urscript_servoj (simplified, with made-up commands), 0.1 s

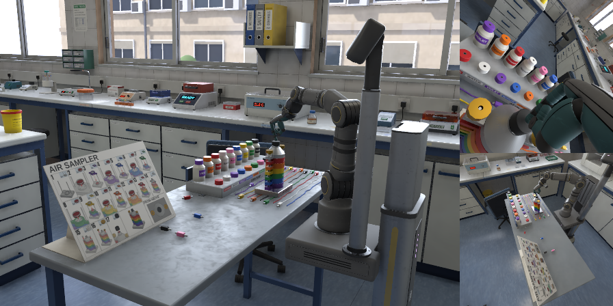R joints 48 -16 10 107 18 54 -26, 388 -179 235, 0 0 -100, 95 -30 0, 0, tips 18 37 67, 15 40 104, 5 37 62. Torso joints 436. Base. Camera -365 1462 606, 50 -83 -24, -86 -52 1
servoj([0.8438, -0.2737, 0.1822, 1.8702, 0.3144, 0.9468, -0.4585])
rq_move(255)
set_thumb([0.018, 0.037, 0.067])
set_index([0.015, 0.040, 0.104])
set_middle([0.005, 0.037, 0.062])
set_torso([0.436])
set_base([0.000, 0.000, 0.0000])

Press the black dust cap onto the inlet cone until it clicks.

servoj([0.8405, -0.2744, 0.1803, 1.8938, 0.3185, 0.9245, -0.4660])
set_index([0.014, 0.039, 0.104])
set_base([0.000, 0.000, -0.0001])
